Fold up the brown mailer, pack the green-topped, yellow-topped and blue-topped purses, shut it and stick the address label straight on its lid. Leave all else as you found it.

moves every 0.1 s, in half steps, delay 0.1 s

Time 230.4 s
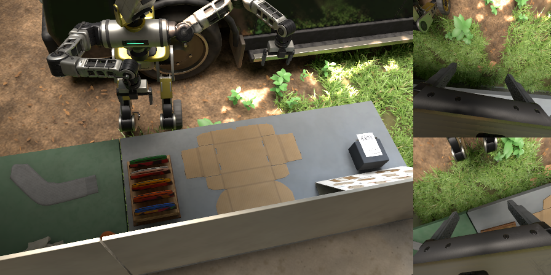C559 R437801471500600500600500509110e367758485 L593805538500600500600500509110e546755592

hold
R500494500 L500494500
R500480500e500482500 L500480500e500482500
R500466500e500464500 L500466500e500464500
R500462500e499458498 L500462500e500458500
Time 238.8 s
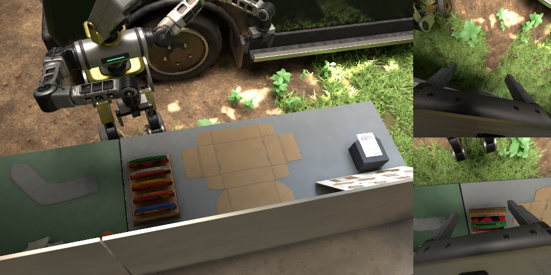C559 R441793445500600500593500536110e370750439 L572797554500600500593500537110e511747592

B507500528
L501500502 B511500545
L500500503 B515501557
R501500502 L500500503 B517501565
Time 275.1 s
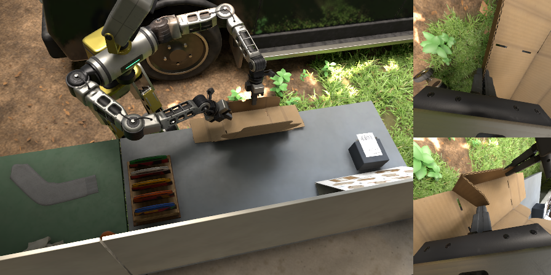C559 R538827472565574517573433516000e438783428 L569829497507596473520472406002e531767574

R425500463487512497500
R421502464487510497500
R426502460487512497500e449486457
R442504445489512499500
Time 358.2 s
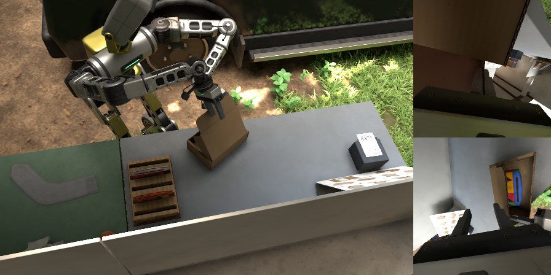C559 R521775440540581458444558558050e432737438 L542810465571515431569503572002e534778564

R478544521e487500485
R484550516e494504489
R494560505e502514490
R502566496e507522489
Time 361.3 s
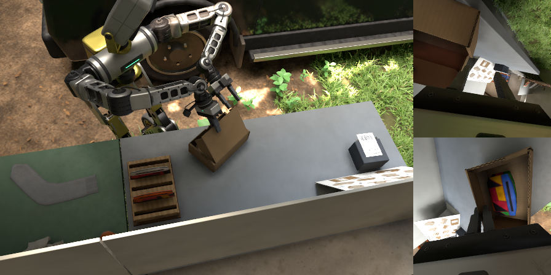C559 R523798438541581458443559557006e434746434 L546810482561549438567511574055e528772586

L542518497518504532500
L544520490515506531515
L542520489515506531500
L535520486516504529516
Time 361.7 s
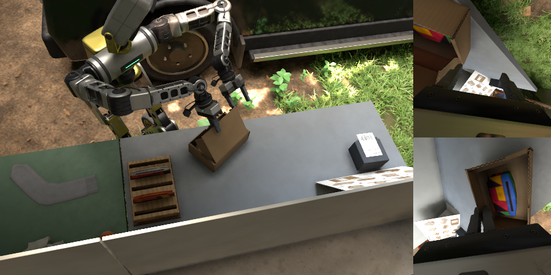C559 R523798438541581458443559557006e434746434 L554814481548566442566516573085e528769585

L523520484512504524500
L508522481508502516509
L492526481e507492474
L487528485501500502500
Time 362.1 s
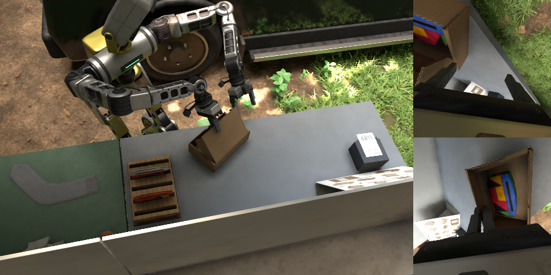C559 R523798438541581458443559557006e434746434 L557819477535577447565521573110e530767577

L494528492
R497516503503496500500 L499524498
R487532513503490500500 L498518501
R480546519503490500512
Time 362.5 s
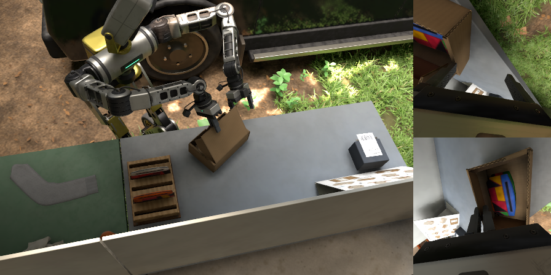C559 R523799439543580458442560555006e434746433 L556821476535576445565522573110e531767576

R478552521
R480546519503498503507e496506493
R481542515e500504497
R485536513501500502504
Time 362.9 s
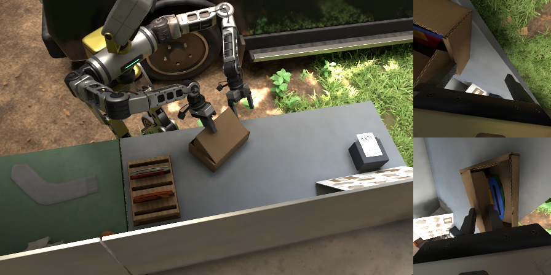C559 R518808443544581460440559554028e432747430 L556822476535576445565523573110e531768577

R488532510
R489526509
R489520509
R488516510501500502518
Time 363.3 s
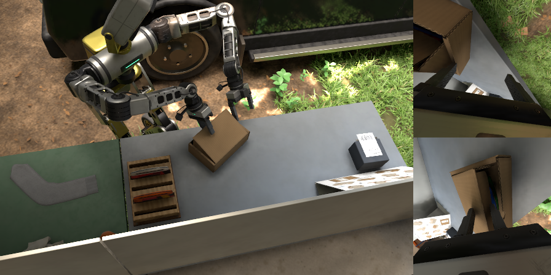C559 R515813445544580460440559554034e433749430 L556822475535576445565523572110e531768577

R488514510
R488522510501500502520
R486540511
R485562513 L503516503
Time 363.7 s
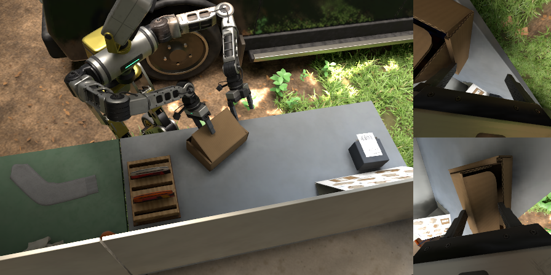C559 R513815447546580460441560554069e432749429 L556821475535576445565523572110e531768576

R490562510501498504503
R492568509501498507500 L508510506
R492574506 L513498510
R494576505e520528509 L522488518
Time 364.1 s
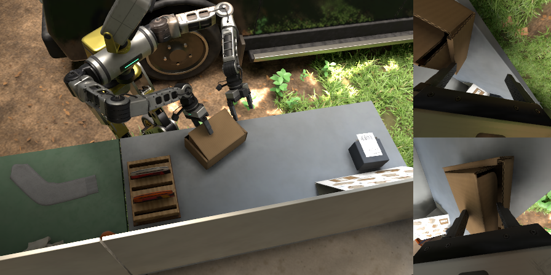C559 R512818448547579461442561554064e433751429 L556820476534576445566522572110e530767577

Re518522509 L528486521
L521488516
hold
hold
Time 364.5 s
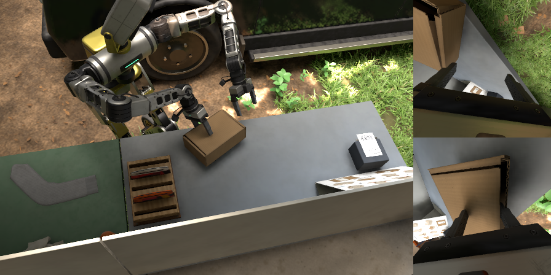C559 R512820449545580461441560554067e433751429 L559818480535577446565521573110e530767580

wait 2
R497552500
L507506496
hold
L505506496
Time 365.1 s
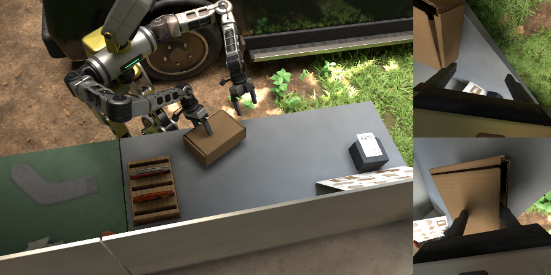C559 R512820449545580461441560554066e434751430 L560818480535577447565521573110e530767580

hold
hold
hold
R500550497504498507500
R503546495508498509500
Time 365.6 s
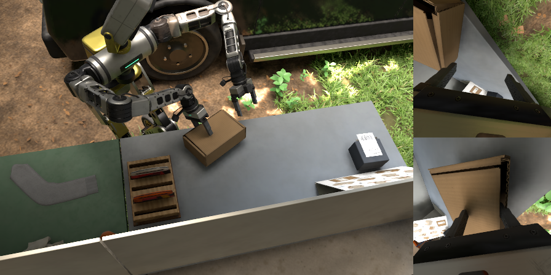C559 R512820449545580461441559555066e434751430 L560818480535577447565521573110e530767580

R503542495509498511500
R503536495509498511500
R503532495510498510500
R503526495509498508500
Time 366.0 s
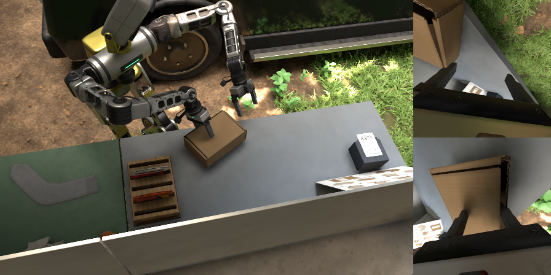C559 R513821447539586467437551559067e433753428 L560818480535577447565521573110e530767580

R505522496509498508500
R505516496509500508500
R502512499514500514500
R498506501522498521500
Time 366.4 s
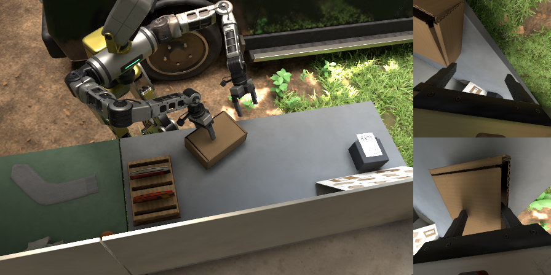C559 R514822446533591474434541563070e434755428 L560818480535577447565521573110e530767580

R498500504528498521500
R496502508532498526500
R495504509534500529500
R495504509535500530500
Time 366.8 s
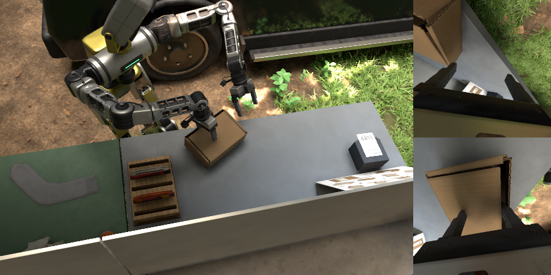C559 R514820446520597490430521568074e435759428 L560818480535577447565521573110e530767580

R493506511535498530500 L502504499
R492508512535498530500
R490516513529498526507
hold
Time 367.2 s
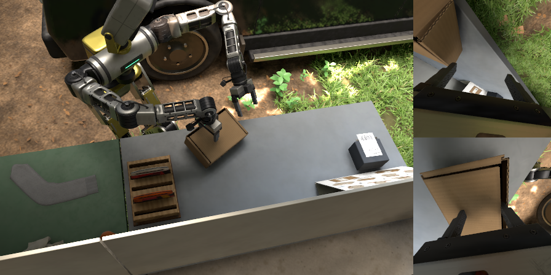C559 R515816445507600505428502570075e439762432 L560818480535577447565521573110e530767579

R486524517
hold
hold
hold
R486526517512498511500e501510502 L499478498
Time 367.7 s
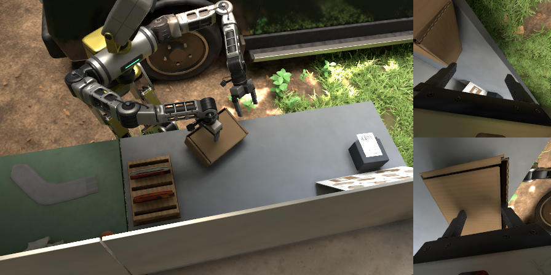C559 R515816445507600505428501570075e440763432 L560818480535577447565521573110e530767579

R486528517507498505500 L489458496498502504469
R487528516503500500500 L464452488493506514500
R489524512500500500500 L439460480489512522460
R490522510499500498500 L424464474486514524470
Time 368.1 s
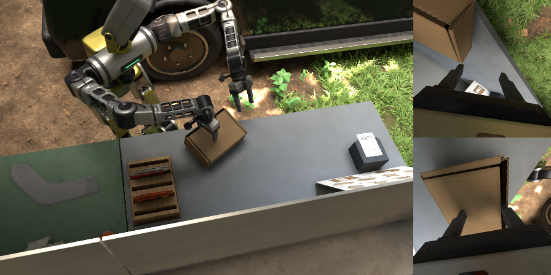C559 R514818446513599500429509569075e437760430 L555810478528577443566528570070e529766580

R492520506497500497500 L419472468486514527460
R494516505495500494500 L419492458486510527475e504496486
R497514503494500492500 L422514445486508527482e509498470
L421528438486506527500e513506459
